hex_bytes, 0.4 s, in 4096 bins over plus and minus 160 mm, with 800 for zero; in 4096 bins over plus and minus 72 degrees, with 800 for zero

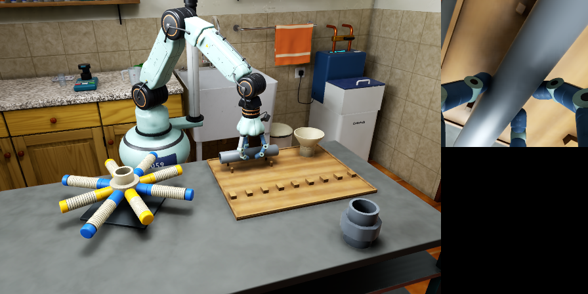R 95 532 1021, 0 100 1, 27 1 -96, 41, tips 0 -35 146, 19 17 143, -19 16 143. Base. Camera 594, -1 44 90, 100 2 0

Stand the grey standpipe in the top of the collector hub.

4D28AA42B93F8BA8CDD218008008008117EF8067F47F7803800800800
